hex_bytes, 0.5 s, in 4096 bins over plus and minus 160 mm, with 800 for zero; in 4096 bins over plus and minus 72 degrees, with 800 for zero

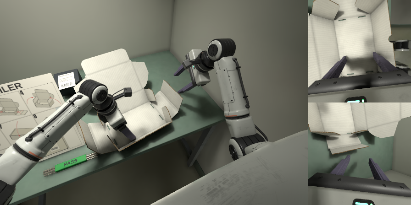R 114 460 505, -33 86 38, -18 -46 87, 75. L -121 559 331, 20 97 13, 53 0 -85, 106. Base. Head -24 50. Camera 580, 0 77 64, 100 0 0

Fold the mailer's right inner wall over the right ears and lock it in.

7FB7FD7FC80080080069B7947CB3E58017CE8001B5800800800800800
